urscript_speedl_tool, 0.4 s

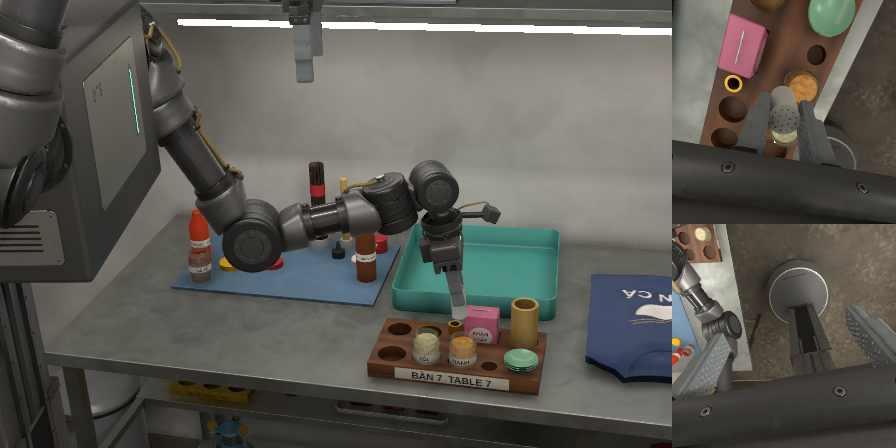R -50 347 1243, 0 100 0, -8 0 -100, 110. L 172 855 1520, 20 98 -2, -14 1 -99, 25. Base. Camera 1004, -2 42 91, 100 5 0

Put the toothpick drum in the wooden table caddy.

speedl(in_tool([0.000, 0.000, 0.000, 0.00, 0.00, 0.00]), a=5) # right
rq_move(0) # right
speedl(in_tool([0.100, 0.070, 0.083, -0.08, -0.12, 0.44]), a=5) # left
rq_move(203) # left
set_base([0.000, 0.000, 0.000])
